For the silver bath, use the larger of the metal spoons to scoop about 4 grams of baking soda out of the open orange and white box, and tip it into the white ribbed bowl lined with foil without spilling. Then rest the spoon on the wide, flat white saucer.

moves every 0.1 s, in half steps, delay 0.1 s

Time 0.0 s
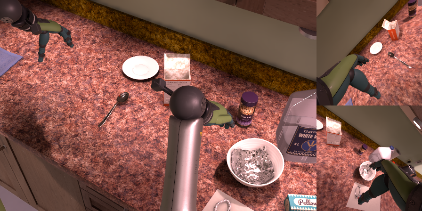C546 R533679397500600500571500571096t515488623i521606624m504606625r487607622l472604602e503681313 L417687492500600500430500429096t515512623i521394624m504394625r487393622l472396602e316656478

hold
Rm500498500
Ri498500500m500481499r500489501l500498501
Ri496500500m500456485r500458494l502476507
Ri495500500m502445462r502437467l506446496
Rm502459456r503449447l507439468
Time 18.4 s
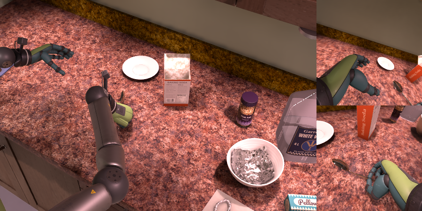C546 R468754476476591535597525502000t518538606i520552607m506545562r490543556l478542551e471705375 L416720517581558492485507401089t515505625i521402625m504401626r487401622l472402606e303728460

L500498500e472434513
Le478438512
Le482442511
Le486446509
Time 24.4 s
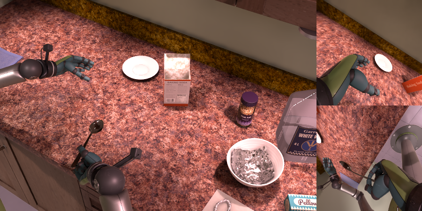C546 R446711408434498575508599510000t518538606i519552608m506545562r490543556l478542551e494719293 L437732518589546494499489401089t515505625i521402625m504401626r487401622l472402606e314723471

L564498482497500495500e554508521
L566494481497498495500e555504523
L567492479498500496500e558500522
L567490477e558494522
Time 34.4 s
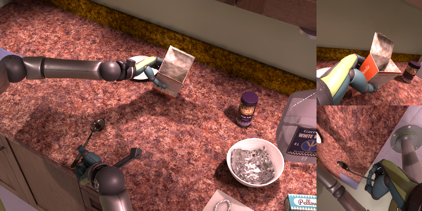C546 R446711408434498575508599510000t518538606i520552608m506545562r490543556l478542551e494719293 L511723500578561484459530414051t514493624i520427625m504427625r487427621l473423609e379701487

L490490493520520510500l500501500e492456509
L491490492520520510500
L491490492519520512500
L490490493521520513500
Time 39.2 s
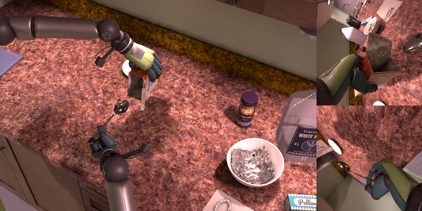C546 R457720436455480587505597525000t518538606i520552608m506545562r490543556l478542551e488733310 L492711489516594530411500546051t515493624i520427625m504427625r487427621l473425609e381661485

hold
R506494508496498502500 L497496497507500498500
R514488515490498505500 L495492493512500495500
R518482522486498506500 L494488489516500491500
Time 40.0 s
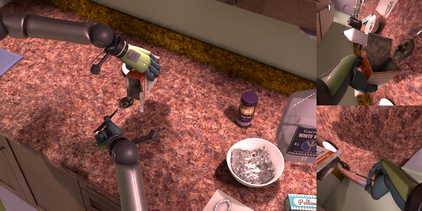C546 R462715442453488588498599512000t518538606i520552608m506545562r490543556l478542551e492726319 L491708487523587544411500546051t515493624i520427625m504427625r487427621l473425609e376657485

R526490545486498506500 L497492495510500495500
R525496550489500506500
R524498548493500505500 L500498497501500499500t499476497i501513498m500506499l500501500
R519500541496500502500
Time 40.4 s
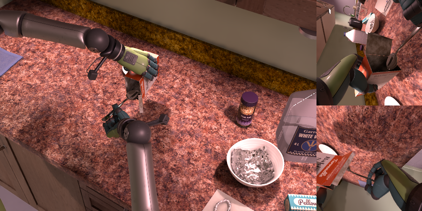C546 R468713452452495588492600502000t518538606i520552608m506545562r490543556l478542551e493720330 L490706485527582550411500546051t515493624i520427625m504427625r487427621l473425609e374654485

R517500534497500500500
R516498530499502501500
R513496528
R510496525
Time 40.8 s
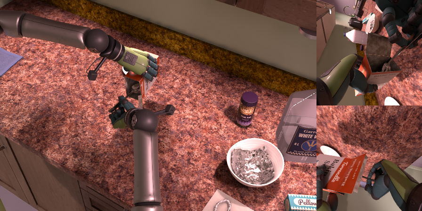C546 R472713460453496588491600499000t518538606i520552608m506545562r490543556l478542551e492717338 L490706485527582550411501546051t515493624i522427625m504427626r487427621l473426609e374654485

R510496522
R506498514
hold
hold
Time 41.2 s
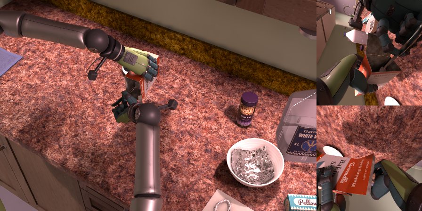C546 R474713464453496588491600499000t518538606i520552608m506545562r490543556l478542551e491716342 L490706485527582550411501546051t515493624i522427625m504427626r487427621l473426609e374654485

hold
hold
hold
hold
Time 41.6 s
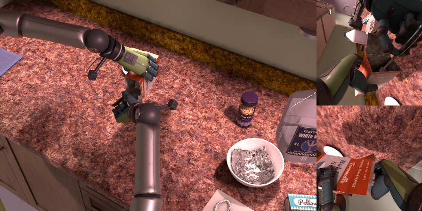C546 R474713464453496588491600499000t518538606i520552608m506545562r490543556l478542551e491716342 L490706485527582550411501546051t515493624i522427625m504427626r487427621l473426609e374654485

hold
hold
hold
hold
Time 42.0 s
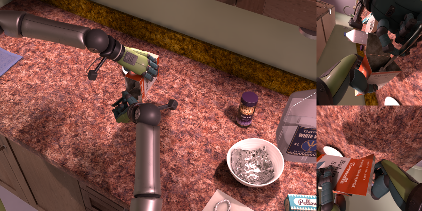C546 R474713464453496588491600499000t518538606i520552608m506545562r490543556l478542551e491716342 L490706485527582550411501546051t515493624i522427625m504427626r487427621l473426609e374654485

R499502499504498498500
R498504496508500494500
R498506496512500492500
R498506496512500492500
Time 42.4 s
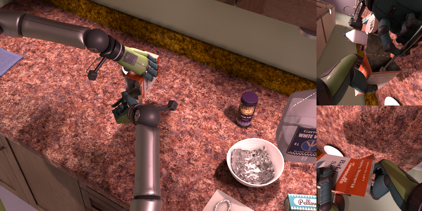C546 R473713464453495588493600502000t518538606i520552608m506545562r490543556l478542551e491717341 L490706485527582550411501546051t515493624i522427625m504427626r487427621l473426609e374654485

R497508497512500492500 Lt500476497i499513497m501507498l500501500
R496508496514500491500
R498506496514500491500
R500506494512500492500
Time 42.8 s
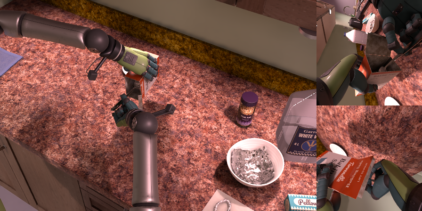C546 R473715463452489587499599512000t518538606i520552608m506545562r490543556l478542551e490721338 L490706485527582550411501546051t515493624i521427625m504427626r487427621l473426609e374654485

R498508496512502492500
R496508496514502491500
R497510495515500492500
R498514493516500491500
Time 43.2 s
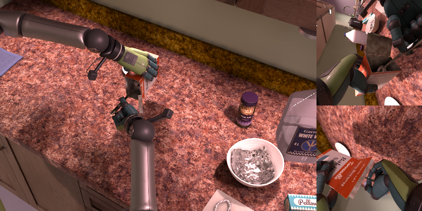C546 R472716462452484586505598521000t518538606i520552608m506545562r490543556l478542551e489725335 L490706485527582550411501546051t515493624i521427625m505427626r487427621l472426609e374654485

R498516493516500491500e495520479
R497516492518500489500
R495516490518500489500
R497516489516500488500
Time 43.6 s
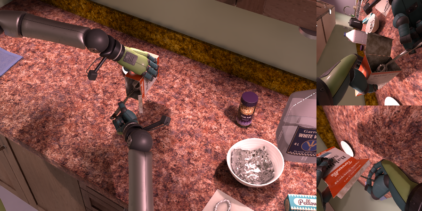C546 R472719461450477584512594533000t518538606i520552608m506545562r490543556l478542551e488730331 L490706485527582550411501546051t515493624i521427625m505427626r487427621l472426609e374654485

R495514488516500488500
R493516483516500491500
R486516471514500494500
R482512460507500495500
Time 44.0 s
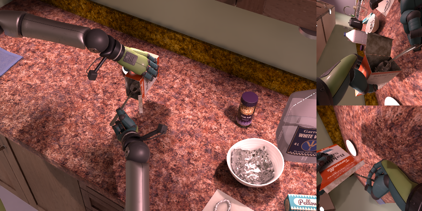C546 R470722458448471580520588544000t518538606i520552608m506545562r490543556l478542551e485736326 L490706485527582550411501546051t515493624i521427625m505427626r487427621l472426609e374654485

R482508463504500496500
R487506472
R491504486503500500500
hold
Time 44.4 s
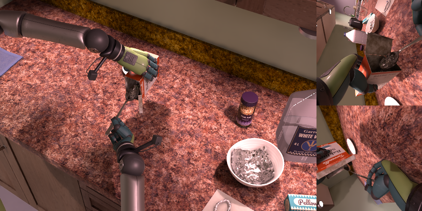C546 R467724450447470579522585548000t518538606i520552608m506545562r490543556l478542551e484739318 L490706485527582550411501546051t515493624i521427625m505427626r487427621l472426609e374654485

hold
hold
hold
hold
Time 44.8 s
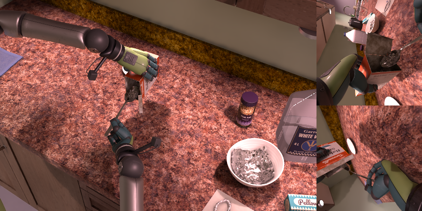C546 R466725450447469579522585548000t518538606i520552608m506545562r490543556l478542551e483740317 L490706485527582550411501546051t515493624i521427625m505427626r487427621l472426609e374654485

hold
hold
hold
R501496501495500503500
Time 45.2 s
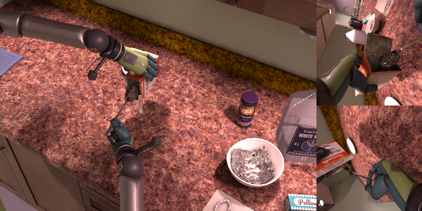C546 R466725450447469579522585548000t518538606i520552608m506545562r490543556l478542551e483740317 L490706485527582550411501546051t515493624i521427625m505427626r487427621l472426609e374654485

R503492503489500506500
R503488505488500508500
R503488508485500508500
R503488508484500509500
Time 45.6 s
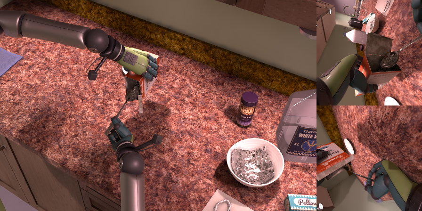C546 R467723450448472581519588543000t518538606i520552608m506545562r490543556l478542551e485737319 L490706485527582550411501546051t515493624i521427625m505427626r487427621l472426609e374654485

R502486507485500511500
R502486507485500511500
R503488508484500509500
R503488508484500509500
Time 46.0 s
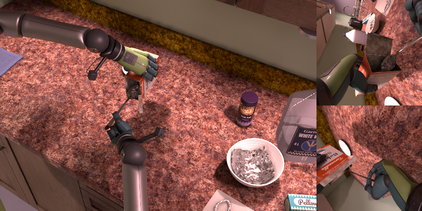C546 R468721452450478584512594532000t518538606i520552608m506545562r490543556l478542551e487733323 L490706485527582550411501546051t515493624i521427625m505427626r487427621l472426609e374654485

R503488508485500511500
R503486508486500509500
R503486508486498509500
R502486507484498509500
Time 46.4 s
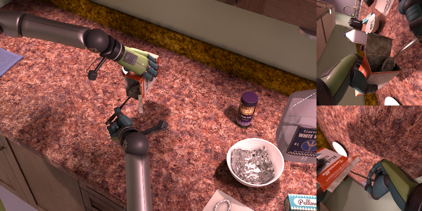C546 R469718454452484586505598521000t518538606i520552608m506545562r490543556l478542551e489729327 L490706485527582550411501546051t515493624i521427625m505427626r487427621l472426609e374654485

R505488507484500509500
R503488508485500511500
R503488508486500509500
R503488508485500508500
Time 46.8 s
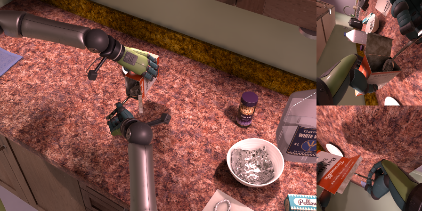C546 R470716456452490587497600509000t518538606i520552608m506545562r490543556l478542551e491724332 L490706485527582550411501546051t515493624i521427625m505427626r487427621l472426609e374654485

R505488512486500506500 Lt501476498i499514497l501501500
R507490519492500506500
R511492523496500504500
R513496525
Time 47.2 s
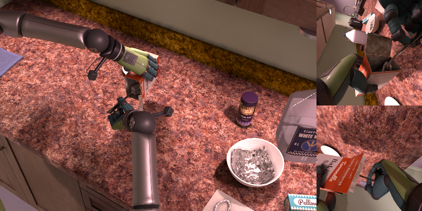C546 R471714459453496588491600500000t518538606i520552608m506545562r490543556l478542551e491719337 L490706485527582550411501546051t516493625i521427625m505427626r487427621l473426609e374654485

R511496523
R506498514
hold
hold
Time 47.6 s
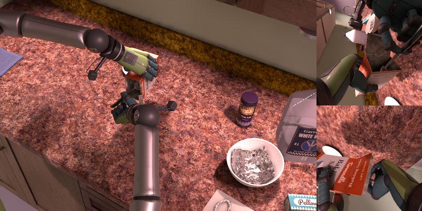C546 R473713463453496588490600499000t518538606i520552608m506545562r490543556l478542551e490717342 L490706485527582550411501546051t516493625i521427625m505427626r487427621l473427609e374654485

hold
Lt499476497l499501500
hold
hold
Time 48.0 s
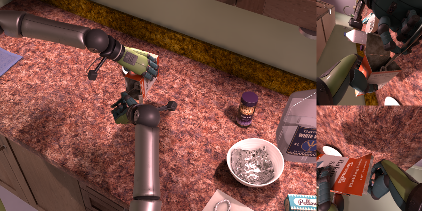C546 R473713463453496588490600499000t518538606i520552608m506545562r490543556l478542551e490717342 L490706485527582550411501546051t516493625i521427625m505427626r487427621l473427609e374654485

hold
hold
hold
hold
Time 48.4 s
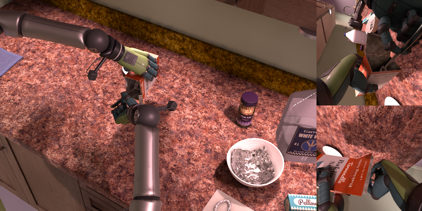C546 R473713463453496588490600499000t518538606i520552608m506545562r490543556l478542551e490717342 L490706485527582550411501546051t516493625i521427625m505427626r487427621l472427609e374654485

Lt498476497m499507498l501501500
hold
hold
hold
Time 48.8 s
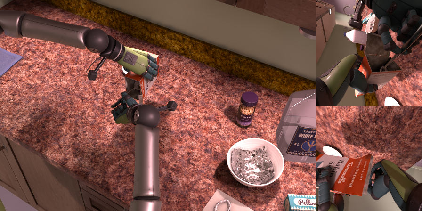C546 R473713463453496588490600499000t518538606i520552608m506545562r490543556l478542551e490717342 L490706485527582550411501546051t515493624i521427625m504427626r487427621l473427609e374654485

hold
hold
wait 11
R499502499504500496500
R497506497508500494500e504506487
